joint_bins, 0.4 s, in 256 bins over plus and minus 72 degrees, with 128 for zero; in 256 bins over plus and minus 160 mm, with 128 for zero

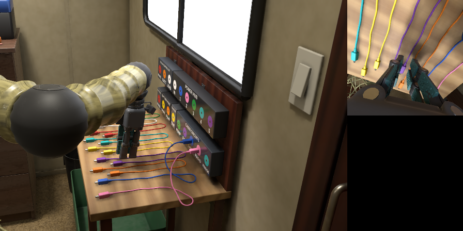R joints 121 80 52 125 -84 -84 -123, 528 -423 807, -12 4 -99, -26 -97 -1, 20. Torso joints 524. Camera -18 -1250 1366, 60 69 -41, 76 -65 4

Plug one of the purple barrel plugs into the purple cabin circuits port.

126 127 126 128 125 132 129 39 128
